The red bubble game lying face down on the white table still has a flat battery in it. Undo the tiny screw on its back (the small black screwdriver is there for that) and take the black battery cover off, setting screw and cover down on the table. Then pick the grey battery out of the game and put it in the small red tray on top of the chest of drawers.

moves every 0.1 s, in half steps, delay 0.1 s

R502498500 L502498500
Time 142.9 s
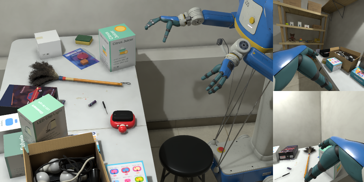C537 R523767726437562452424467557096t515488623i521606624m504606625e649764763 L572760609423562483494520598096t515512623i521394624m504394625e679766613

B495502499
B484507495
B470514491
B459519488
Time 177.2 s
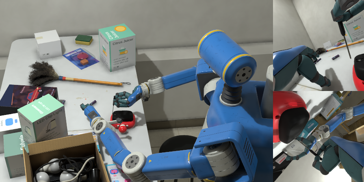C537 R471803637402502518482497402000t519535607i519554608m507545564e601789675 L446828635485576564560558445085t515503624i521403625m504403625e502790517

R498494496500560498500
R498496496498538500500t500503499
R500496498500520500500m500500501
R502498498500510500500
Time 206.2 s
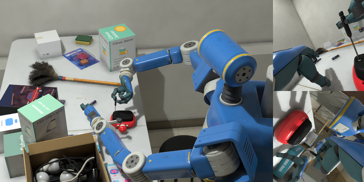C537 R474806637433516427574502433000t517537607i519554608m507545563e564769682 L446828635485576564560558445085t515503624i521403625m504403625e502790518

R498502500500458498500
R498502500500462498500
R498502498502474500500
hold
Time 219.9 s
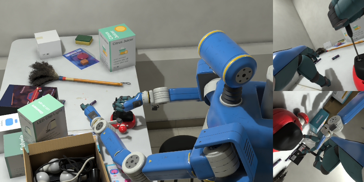C537 R474806637417516553447502415000t517537606i519554608m506545564e601808663 L446827635485576564560558445085t515503624i521403625m504403625e502790518

R504504504500460500500
R502504504500460500500
R502504504500460500500
R500504506500460498500
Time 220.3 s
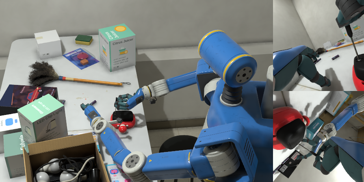C537 R474806637405516528472502404000t516537606i519554608m506545563e601786677 L446827635485576564560558445085t515503624i521403625m504403625e502790518

R500504506500460498500
R500504506500460498500
R502502506500460500500
R502502506500460500500
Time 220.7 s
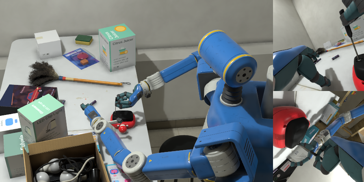C537 R473806637401516501500502400000t516537606i519554608m506545563e593766684 L446827635485576564560558445085t515503624i521403625m504403625e502790518

R502502506500460500500
R500502504502460498500
R500502504502458498500
R500502504500458498500
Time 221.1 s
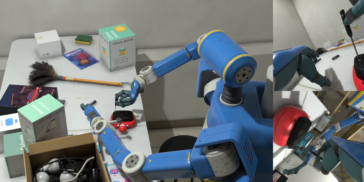C537 R474806637405516474527503404000t517537606i519554608m506545563e584759685 L446828635485576564560558445085t515503624i521403625m504403625e502790518

R500504502500460500500
R500504502500460500500
R500504502502460500500t503513493
R500504502502460498500
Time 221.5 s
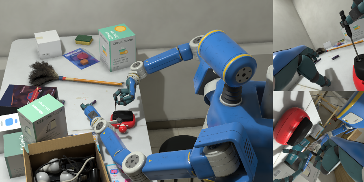C537 R474806637416515448553503415000t517537606i519554608m506545563e575764685 L446827635485576564560558445085t515503624i521403625m504403625e502790518

R498504500502458498500
R498504500500458498500
R498504500500460498500
R498504500500460500500
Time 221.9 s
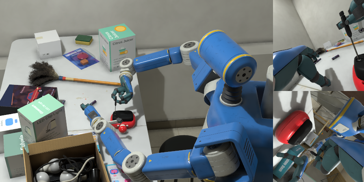C537 R474806637434516427574503433000t517537606i519554608m506545563e563769682 L446827635485576564560558445085t515503624i521403625m504403625e502790518

R498504500502460500500
R496504500502462500500
R498504498500474498500
hold
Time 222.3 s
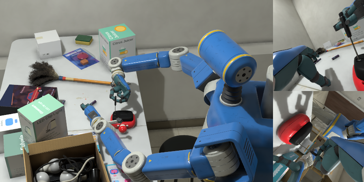C537 R474806637455516412589503455000t517537606i519554608m506545563e549773676 L446827635485576564560558445085t515503624i521403625m504403625e502790518

hold
R504504498502500500500
hold
hold
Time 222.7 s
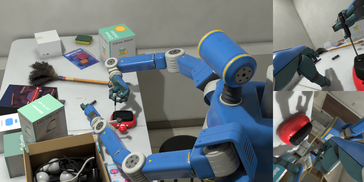C537 R474806637460516410591503459000t516537606i519554608m506545563e546774674 L446827635485576564560558445085t515503624i521403625m504403625e502790518

R500500498
R502498498
R502496498
hold
Rt504513494
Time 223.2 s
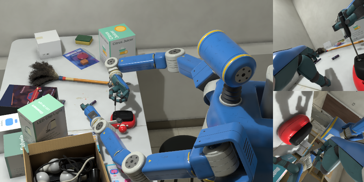C537 R474806637459517410591503459000t517537606i519554608m506545563e547774675 L446828635486576564560558445085t515503624i521403625m504403625e502790518

hold
hold
R502492498t503510496i503488491
R502486498t502507497i502489492
R502484496500506500500t502506498i502491493
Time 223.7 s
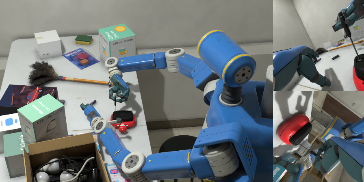C537 R474806637460517410591503459000t518537607i519554608m506545563e547773675 L446828635486576564560558445085t515503624i521403625m504403625e502790518

R502488496500514500500t501505499i502492495
R506492496500534500500t500504498i500493495
R506494494500554500500i499494496
R508494494500572500500i499495496
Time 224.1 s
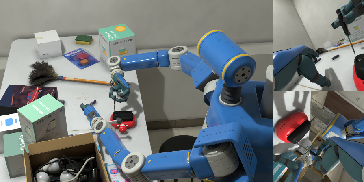C537 R474804637450517415586502450000t518536607i521553608m506545563e553772678 L446828635486576564560558445085t515503624i521403625m504403625e502790518

R508494492500584500500t501504499i501495497e629438535
R506494490500592500500i501496497m500499501e621426525
R504494488500596500500
R503500486500590498500
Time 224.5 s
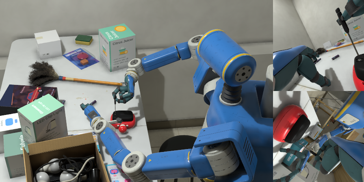C537 R473803637413516454547502412000t518536607i519554608m506545563e578760685 L446828636485576564560558445085t515503624i521403625m504403625e502790517

R503500486500582498500t500503498m500500501
R502502490500576498500t500503499
R504500494502574498500e574688447
R502498496502574498500m500500501e543706418
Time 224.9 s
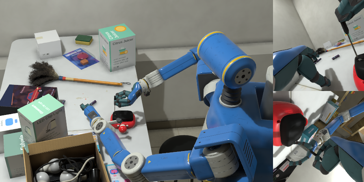C537 R472804636402518510490502401000t518536607i519554608m506544564e595768684 L446828635486576564560558445085t515503624i521403625m504403625e501790517

R498492496500570500500e508684404
R498494494500556500500m500500501e485638413
R500496494500538500500
R502498498500522500500
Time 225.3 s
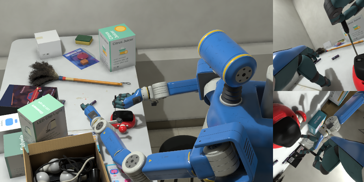C537 R473804638417518553447503415000t518536607i519554608m506544565e599803667 L446828635485576564560558445085t515503624i521403625m504403625e502790518

R502498500
hold
R500498498500500500500
hold
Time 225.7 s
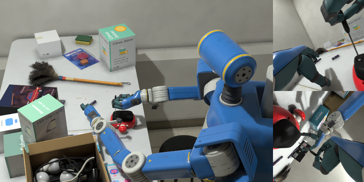C537 R473804638423519561439503421000t518536607i519554608m506544565e597810662 L446828635486576564560558445085t515503624i521403625m504403625e502790518

hold
hold
R502502498
R500506498
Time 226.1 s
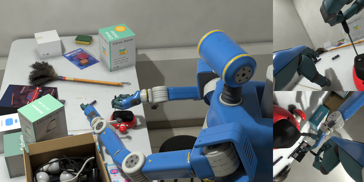C537 R473804638423519561439503421000t518536607i519554608m506544565e597810662 L446828635486576564560558445085t515503624i521403625m504403625e502790518

R500508498
R500506498
R502504498
hold
